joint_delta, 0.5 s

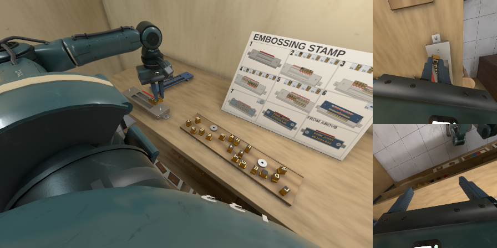R joints 39 112 -12 123 -59 103 -154, 260 -404 257, 0 0 -100, 0 100 0, 110. L joints 99 100 -97 112 90 -92 87, 316 495 82, 0 -1 -100, -97 26 -1, 13. Torso joints 330. Base. Head 49 47. Camera 81 61 437, 45 52 -73, 76 -65 0

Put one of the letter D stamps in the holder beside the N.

R501500499501499499500500 L502521480373484517584487 B500500500
